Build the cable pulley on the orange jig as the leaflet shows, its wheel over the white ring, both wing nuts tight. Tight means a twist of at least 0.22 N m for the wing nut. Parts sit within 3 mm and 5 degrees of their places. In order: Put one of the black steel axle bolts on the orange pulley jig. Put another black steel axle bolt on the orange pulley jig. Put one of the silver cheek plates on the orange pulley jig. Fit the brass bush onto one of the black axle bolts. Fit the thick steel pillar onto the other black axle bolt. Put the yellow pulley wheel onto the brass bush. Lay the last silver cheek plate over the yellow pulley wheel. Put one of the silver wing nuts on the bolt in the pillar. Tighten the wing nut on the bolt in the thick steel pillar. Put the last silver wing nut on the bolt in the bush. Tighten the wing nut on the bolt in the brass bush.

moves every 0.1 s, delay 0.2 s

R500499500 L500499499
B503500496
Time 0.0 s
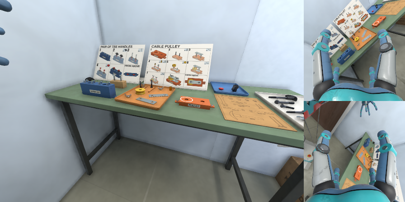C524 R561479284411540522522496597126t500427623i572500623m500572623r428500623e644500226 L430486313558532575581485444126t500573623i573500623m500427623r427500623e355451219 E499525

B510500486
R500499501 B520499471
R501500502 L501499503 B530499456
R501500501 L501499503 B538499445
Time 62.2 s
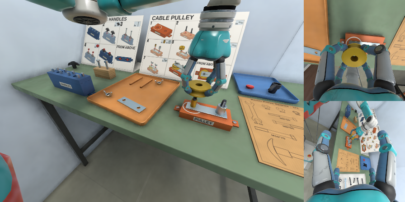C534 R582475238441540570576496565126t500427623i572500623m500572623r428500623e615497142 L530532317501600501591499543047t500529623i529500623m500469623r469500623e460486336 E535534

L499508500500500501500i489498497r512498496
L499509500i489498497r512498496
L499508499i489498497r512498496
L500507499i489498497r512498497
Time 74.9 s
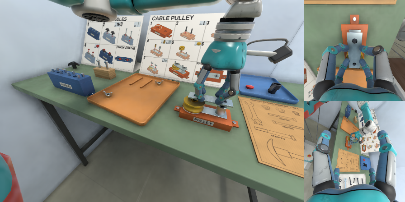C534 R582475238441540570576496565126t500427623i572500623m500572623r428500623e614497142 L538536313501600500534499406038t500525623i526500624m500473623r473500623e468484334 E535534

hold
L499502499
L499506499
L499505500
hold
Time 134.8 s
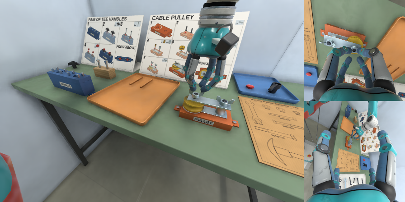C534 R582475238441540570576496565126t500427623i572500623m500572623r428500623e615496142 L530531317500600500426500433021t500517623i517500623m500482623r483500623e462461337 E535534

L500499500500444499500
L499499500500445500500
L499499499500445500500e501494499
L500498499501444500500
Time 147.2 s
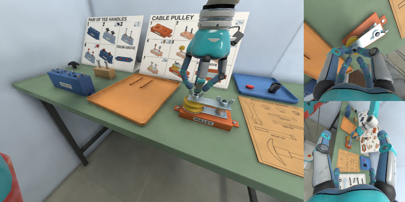C534 R582475238441540570576496565126t500427623i572500623m500572623r428500623e615497142 L530532317500600500597500476021t500517623i517500623m500483623r483500623e464454336 E535534

L500499500500444500500
L500499500500444500500e503492497
L500499499501445500500
L499498499501445500500
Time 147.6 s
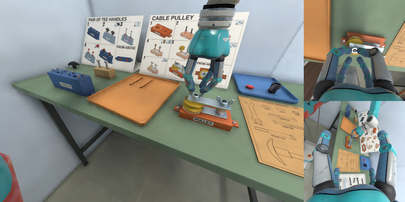C534 R582475238441540570576496565126t500427623i572500623m500572623r428500623e615497142 L530532317500600500583500556021t500517623i517500623m500483623r483500623e465451335 E535534

L499499499500444499500
L499499500500444499500
L500500500500448500500
L500508499500468501500
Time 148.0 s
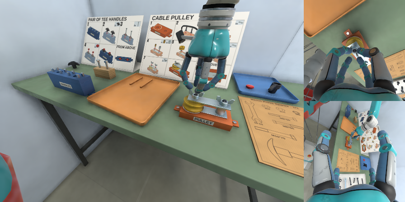C534 R582475237441540570576496565126t500427623i572500623m500572623r428500623e615497142 L530531317501600500514500599021t500517623i517500623m500483623r483500623e466448334 E535534

L500516499500492500500
L499513500500521500500
L499504500500544500500e500504501
L500499499500554500500
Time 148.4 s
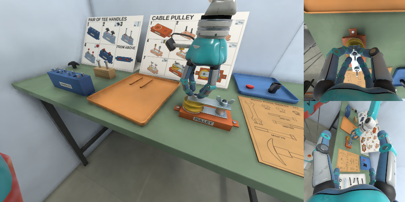C534 R582475238441540570576496565126t500427623i572500623m500572623r428500623e615496142 L530536317500600500481500598021t500517623i517500623m500483623r483500623e467449334 E535534

L500498499500555500500
L500498500500555500500
L499498500500556500500
L499499499500556500500i499500500r501500500
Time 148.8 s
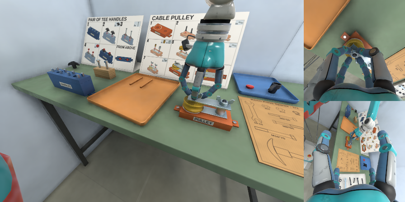C534 R582475238441540570576496565126t500427623i572500623m500572623r428500623e615497142 L530537317500600500556500583021t500517623i518500623m500483623r482500623e467451334 E535534

L500499499500556500500r501500500
L500498499500556500500
L499498499499555500500i499500500r501500500e499503501
L499499499499556500500
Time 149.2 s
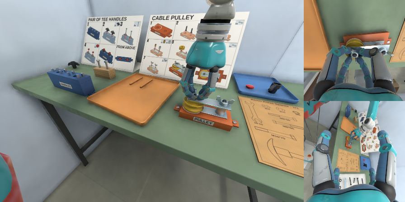C534 R582475237441540570576496565126t500427623i572500623m500572623r428500623e615497142 L530536317500600500599500514021t500517623i518500623m500483623r482500623e466454335 E535534

L499499500500556500500
L499499500500556500500r502500500
L499499500500556500500i498500500
L499499500500555500500
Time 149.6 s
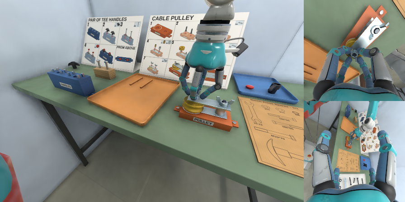C534 R582475238441540570576496565126t500427623i572500623m500572623r428500623e614497142 L530537317500600500584500445021t500517623i518500623m500483623r482500623e465456336 E535534

L500498500500555500500r501500500e500501500
L500499500500556500500
L500499499500556500500i498500499
L499499499500556500500
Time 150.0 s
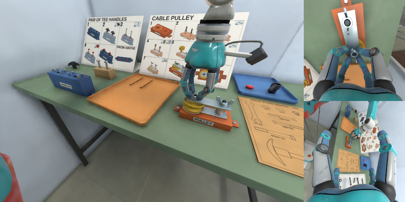C534 R582475237441540570576496565126t500427623i572500623m500572623r428500623e614497142 L530537317500600500506500400021t500517623i518500624m500483623r483500624e465458336 E535534

L499499500500556500500
L500499499500556500500
L500498499500556501500e500501500
L499498499500556501500
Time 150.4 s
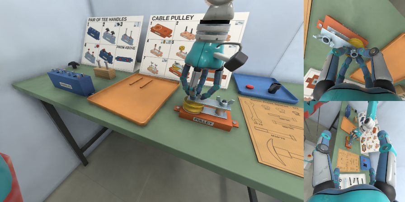C534 R582475238441540570576496565126t500427623i572500623m500572623r428500623e614497142 L530537317501600500430501428021t500517623i518500624m500483623r483500624e464459337 E535534

L499497500500552500500i498500498r500500499
L499489500500532500500
L499482499500512500500
L500486499
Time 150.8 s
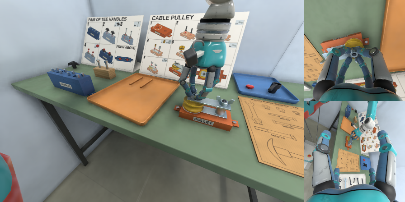C534 R582475237441540570576497565126t500427623i572500623m500572623r428500623e615497142 L530536317500600500400500497021t500517623i518500623m500483623r483500623e464460337 E535534

L500494500i499500500
Li501500501
hold
L500499499500496500500
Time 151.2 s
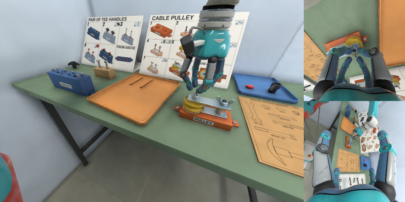C534 R582475238441540570576496565126t500427623i572500623m500572623r428500623e615497142 L530532317500600500400500501021t500517623i516500622m500483623r483500623e463458337 E535534

L499499499500477500500e501496499
L499499499500456500500
L500498499500446500500
L500498500500445500500
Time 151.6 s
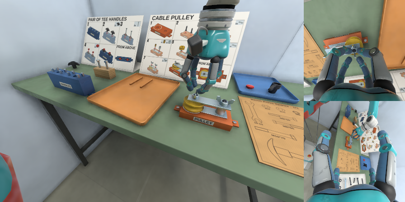C534 R582475237441540570576497565126t500427623i572500623m500572623r428500623e615496142 L530532317500600500402500478021t500517623i517500623m500483623r483500623e463457337 E535534

L500499500501445500500e501495499
L499499500501444500500
L499499499500444499500
L499499499500445499500e500495499
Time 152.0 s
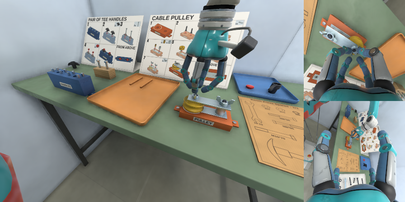C534 R582475238441540570576496565126t500427623i572500623m500572623r428500623e615497142 L530532317500600500450500414021t500517623i517500623m500483623r483500623e464456336 E535534

L500498500500445500500
L500498499500444500500
L500499500501444500500
L499499500501444500500e502494498
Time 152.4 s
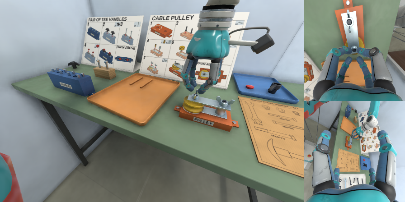C534 R582475237441540570576496565126t500427623i572500623m500572623r428500623e614497142 L530532317500600500529500404021t500517623i517500623m500483623r483500623e464454336 E535534

L500499499500444500500
L500498499500444500500
L499498500500445500500e503492497
L499499500501445500500
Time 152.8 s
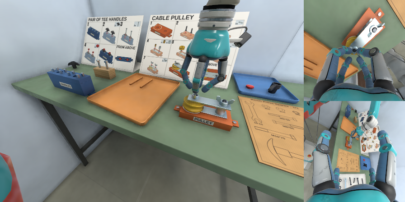C534 R582475237441540570576496565126t500427623i572500623m500572623r428500623e615497142 L530532317500600500591500458021t500517623i517500623m500483623r483500623e465451335 E535534

L500499499501444500500
L500499499501444500500
L500498500500445499500
L499498499500445499500
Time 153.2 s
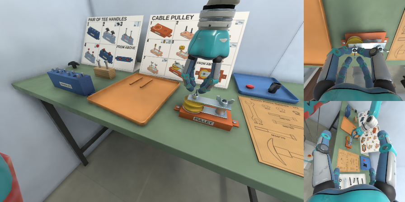C534 R582475237441540570576496565126t500427623i572500623m500572623r428500623e615496142 L530532317500600500596500528021t500517623i517500623m500483623r483500623e466448334 E535534

L499499499500444500500e504491496
L500499500500444500500
L500498500501444500500
L499500500501448500500
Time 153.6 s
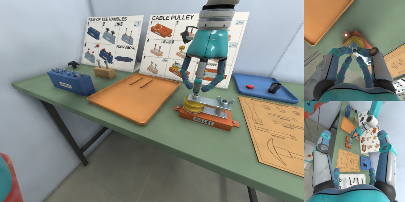C534 R582475238441540570576496565126t500427623i572500623m500572623r428500623e615497142 L530532317500600500535500594021t500517623i517500623m500483623r483500623e467446333 E535534

L499508499500468500500
L500516499500492500500
L500513500500521500500
L500504500500544500500
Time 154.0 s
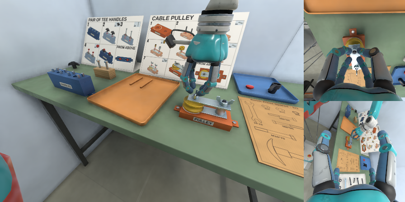C534 R582475237441540570576496565126t500427623i572500623m500572623r428500623e615497142 L530534317500600500476500597021t500517623i517500623m500483623r483500623e469444331 E535534

L499499500500553500500
L499499499500555500500e498505502
L499498499500556500500m500501500
L499498500500556501500
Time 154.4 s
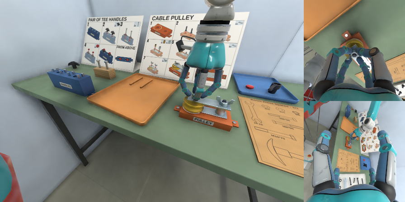C534 R582475237441540570576496565126t500427623i572500623m500572623r428500623e615497142 L530537317500600500538500593022t500518623i517500623m500482623r483500623e469448333 E535534

L499499500500556501500t500499500
L500499500500556500500
L500499500499556500500
L499499500499556500500
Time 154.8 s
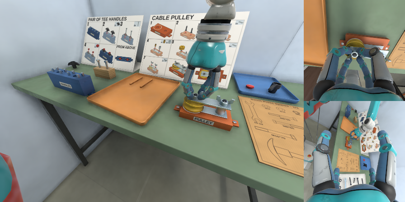C534 R582475237441540570576496565126t500427623i572500623m500572623r428500623e615496142 L530537317500600500594500534022t500518623i517500623m500482623r483500623e468450334 E535534

L499498500500555500500m500501500e499503501
L499498499500555500500
L500499499500556500500
L500499499499556500500t500498499m500501500
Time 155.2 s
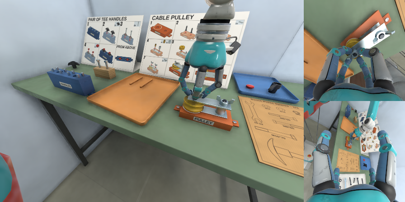C534 R582475237441540570576496565126t500427623i572500623m500572623r428500623e615496142 L530536317500600500589500454022t500518624i517500623m500483623r483500623e466453335 E535534

L500499499500556500500
L499499499500556500500e498501501
L499498499500556500500
L499498500500556500500m500502500
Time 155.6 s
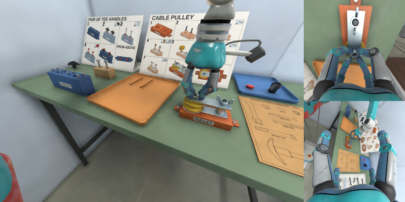C534 R582475237441540570576496565126t500427623i572500623m500572623r428500623e615496142 L530537317500600500526500403021t500517623i517500623m500482623r483500623e466455336 E535534

L499499500500556500500
L499499500500556501500
L500499499500555501500
L500498499499555500500m500501499
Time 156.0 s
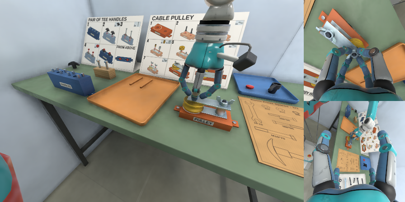C534 R582475238441540570576496565126t500427623i572500623m500572623r428500623e615497142 L530537317501600500446501416021t500517623i517500623m500483624r483500623e465457336 E535534

L499498500499556500500e500500500
L500497500500553500500
L500489499500533500500
L500482499500512500500
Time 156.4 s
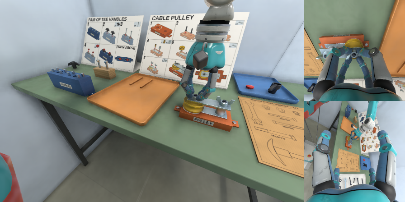C534 R582475238441540570576496565126t500427623i572500623m500572623r428500623e615497142 L530537317500600500402500482021t500517623i517500623m500482624r483500623e465458336 E535534

L500484499
hold
Lt500501500m500500499
Lm500499500
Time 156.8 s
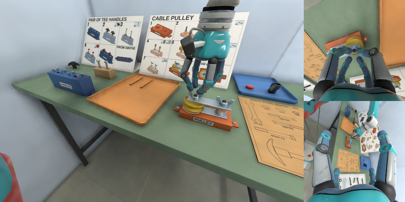C534 R582475237441540570576496565126t500427623i572500623m500572623r428500623e615497142 L530532317500600500400500501019t500516623i517500623m500483623r483500623e464456336 E535534

hold
hold
L499499500500480500500
L499499500500459500500
L500498500501451500500
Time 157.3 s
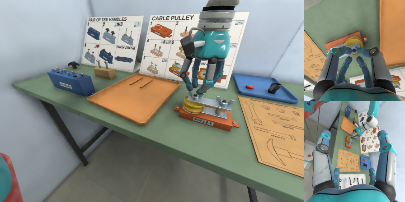C534 R582475237441540570576496565126t500427623i572500623m500572623r428500623e614497142 L530532317500600500400500501021t500517623i517500623m500483623r483500623e464456336 E535534

L500498499501451500500
L500499499500451500500e502493498
L499499499500451499500
L500498500500451499500
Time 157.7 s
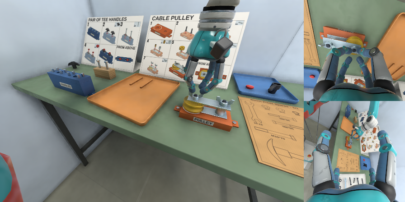C534 R582475237441540570576496565126t500427623i572500623m500572623r428500623e614497142 L530532317500600500420500440021t500517623i517500623m500483623r483500623e464455336 E535534

L499498500500451500500
L499499500500451500500
L500500499500454500500
L500508499500471500500
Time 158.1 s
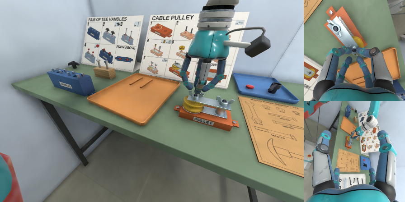C534 R582475237441540570576496565126t500427623i572500623m500572623r428500623e615497142 L530532317500600500481500402021t500517623i517500623m500483623r483500623e465453335 E535534

L500515499500493500500
L499512500500519500500e503506500
L499504500500538500500
L500499499500547500500
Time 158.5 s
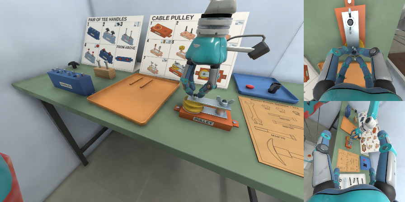C534 R582475237441540570576496565126t500427623i572500623m500572623r428500623e615497142 L530535317500600500524500403021t500517623i517500623m500483623r483500623e466454335 E535534

L500499499500548500500
L500499499500549500500
L499499499500546500500r501500500
L499499499500529500500
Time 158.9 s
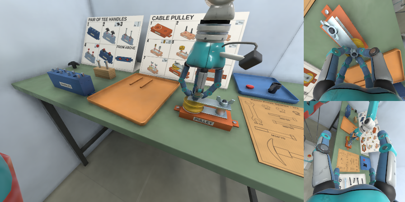C534 R582475238441540570576496565126t500427623i572500623m500572623r428500623e615497142 L530537317500600500462500408021t500517623i518500623m500483623r482500623e466456336 E535534

Li499500500
L499499499500503500500
Li498500500r502500500
L500499499500500500500
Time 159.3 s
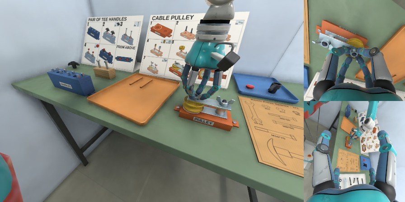C534 R582475238441540570576496565126t500427623i572500623m500572623r428500623e615497142 L530537317500600500427500431021t500517623i518500623m500483623r482500623e465457336 E535534

L500499499500488500500e502498499
L499498499500478500500t500505500i503500499m500495500r497500500
L499490499500484500500t500513500i513500499m500487500r487500499
L499481500500494499500t500513500i517500499m500486500r485500499
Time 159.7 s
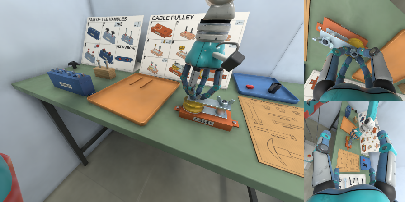C534 R582475238441540570576496565126t500427623i572500623m500572623r428500623e615497142 L530537317500600500437500423021t500518623i518500624m500483623r482500624e465457336 E535534

L499476500501499495500i513500500r489500500
L498475499501500491500i505500500r495500500
L497476499502500487500
L495476500502500485500e469485504
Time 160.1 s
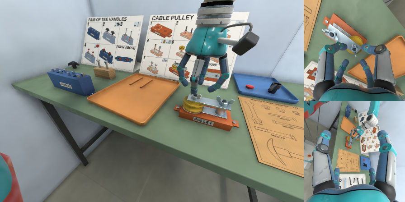C534 R582475237441540570576496565126t500427623i572500623m500572623r428500623e615497142 L530529317505600501445503417048t500531623i532500623m500469623r469500623e463453336 E535534

L493477499502501483500
L492478498502500483500
L491478498502500484500
L491478499502500484500
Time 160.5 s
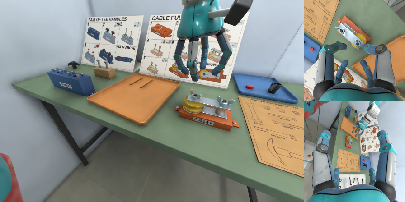C534 R582475237441540570576496565126t500427623i572500623m500572623r428500623e615497142 L528520317528596504447518417050t500531623i532500623m500468623r468500623e450447338 E535534

L491478498502500483500
L491479498502500484500
L492481498502500485500
L493484498502500487500
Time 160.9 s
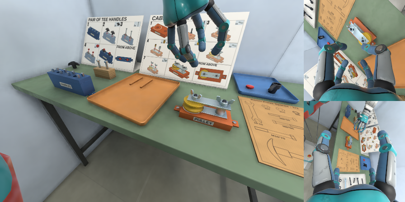C534 R582475237441540570576497565126t500427623i572500623m500572623r428500623e615497142 L525511316548588506453532418050t500531623i532500623m500468623r468500623e434445338 E535534

L495489499501500492500
L497494500500500496500
hold
hold
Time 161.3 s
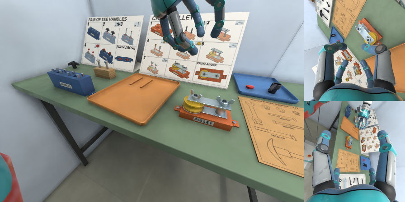C534 R582475237441540570576496565126t500427623i572500623m500572623r428500623e615497142 L523505316563577508459542419050t500531623i532500623m500468623r468500623e424446337 E535534

hold
hold
hold
hold
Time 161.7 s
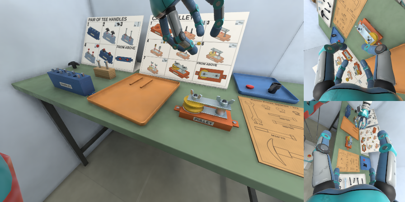C534 R582475237441540570576496565126t500427623i572500623m500572623r428500623e615497142 L522504316564577508460542419050t500531623i532500623m500468623r468500623e423446337 E535534

hold
hold
L500498499
hold
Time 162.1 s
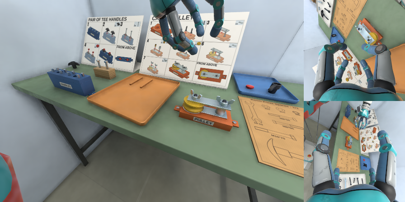C534 R582475237441540570576496565126t500427623i572500623m500572623r428500623e615497142 L522504316564577508460542419050t500531623i532500623m500468623r468500623e423446337 E535534

done
